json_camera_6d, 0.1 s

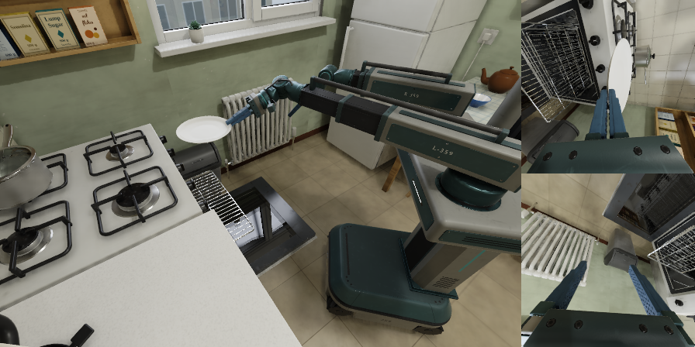R 167 -309 1163, -46 40 79, -53 59 -61, 80. L -117 -190 899, -83 56 2, -39 -55 -74, 3. Camera 1441, -2 -73 -68
{"right": {"position": [0.167, -0.309, 1.163], "rotation": [0.714, 0.697, 0.059, -0.528, 0.592, -0.609], "gripper": 0.080}, "left": {"position": [-0.117, -0.190, 0.899], "rotation": [0.404, 0.615, -0.677, -0.390, -0.553, -0.736], "gripper": 0.003}}

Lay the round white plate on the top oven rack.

{"right": {"position": [0.167, -0.309, 1.163], "rotation": [0.714, 0.698, 0.060, -0.527, 0.592, -0.609], "gripper": 0.080}, "left": {"position": [-0.118, -0.208, 0.914], "rotation": [0.388, 0.620, -0.683, -0.379, -0.568, -0.731], "gripper": 0.000}}
